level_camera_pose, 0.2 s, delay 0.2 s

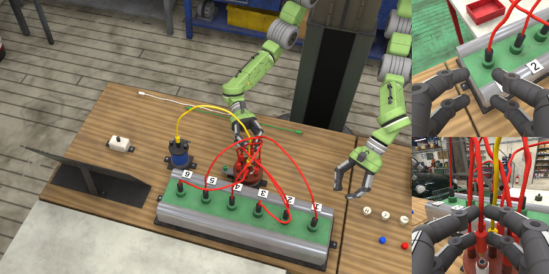R 128 1282 946, 22 2 -97, -98 0 -22, 2, tips 19 -8 144, 18 11 146, -18 12 146, -18 -12 145. L 393 1231 735, -51 69 -52, -68 4 73, 25, tips 19 20 147, 18 -21 147, -18 -20 147, -18 20 147. Base. Camera 2252, -2 79 61, 100 2 0
R532820487522502403402500478002t500500500i500500500m500500500r500500500 L598808434449569448432504573025t500500500i500500500m500500500r500500500 B500500500

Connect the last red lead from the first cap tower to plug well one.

R532823487522502403402500478000t499526484i500459470m500458471r500541472 Li500499500
